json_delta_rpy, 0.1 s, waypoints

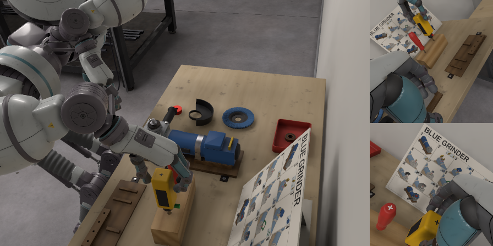R 676 -479 209, -1 3 -100, 100 0 -1, 56, tips 21 20 153, 34 96 155, 9 96 154. L 397 -196 182, 2 -1 -100, -82 58 -2, 40, tips 22 -28 153, 34 -88 155, 9 -89 154. Base. Camera 908 -952 817, -25 72 -65, 96 25 -9

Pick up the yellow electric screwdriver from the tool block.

{"right": {"position": {"x": -0.1, "y": 1.3, "z": -40.9}, "rotation": {"roll": 0.0, "pitch": -0.1, "yaw": 0.0}, "grip": 0.46, "thumb": {"thumb_x": 0.1, "thumb_y": -0.2, "thumb_z": 0.0}, "index": {"index_x": 0.0, "index_y": -0.5, "index_z": -0.2}, "middle": {"middle_x": 0.0, "middle_y": -0.4, "middle_z": 0.1}}, "left": {"position": {"x": -0.1, "y": 0.3, "z": 0.1}, "thumb": {"thumb_x": 0.2, "thumb_y": -0.1, "thumb_z": 0.7}, "index": {"index_x": 0.1, "index_y": 0.4, "index_z": 0.1}}, "base": {"forward": -0.2, "left": 0.2, "turn_left": 0.0}}
